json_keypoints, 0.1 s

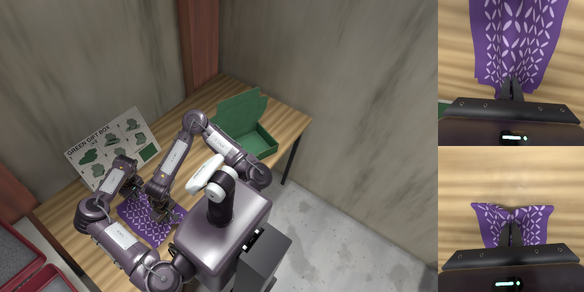R 352 5 869, 0 -4 -100, -6 100 -4, 4. L 547 18 869, 1 -4 -100, -6 100 -4, 4. Base. Camera -177 302 2073, 40 -50 -77, -77 -64 1
{"right": {"points": [352.0, 10.1, 988.8, 353.1, -7.1, 869.4, 351.6, 16.7, 868.4]}, "left": {"points": [546.7, 23.5, 989.2, 546.6, 30.5, 868.8, 548.1, 6.5, 869.8]}, "base": [0.0, 0.0, 0.000]}

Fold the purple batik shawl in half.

{"right": {"points": [352.3, 9.0, 1006.2, 353.2, -11.9, 887.3, 351.4, 14.0, 885.6]}, "left": {"points": [547.6, 22.5, 1006.6, 547.4, 28.2, 886.0, 549.1, 2.0, 887.6]}}
